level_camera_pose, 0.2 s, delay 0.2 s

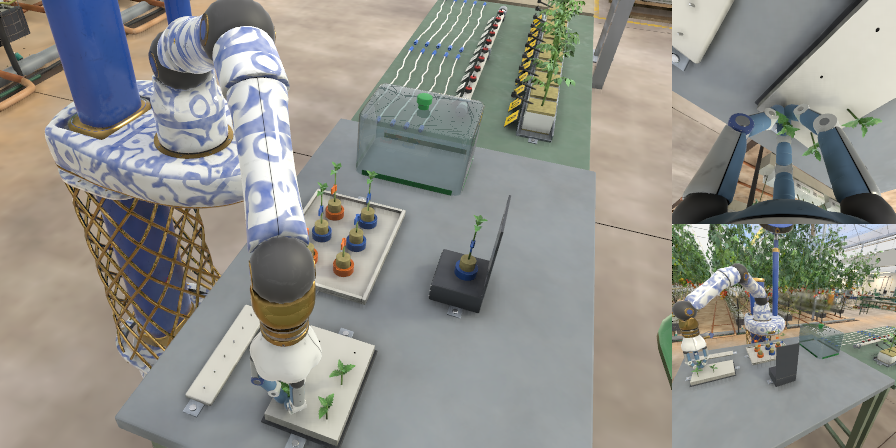R -51 677 422, -1 100 0, 100 1 -10, 0, tips 0 -7 148, 7 4 148, -8 5 148. Base. Camera 719, 2 65 76, 100 -3 0
R487669356499600500600501490000t500500500i500500500m500500500 B500500500

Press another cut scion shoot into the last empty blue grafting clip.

R490661364499600500597501477000t500504497i494497496m506496496
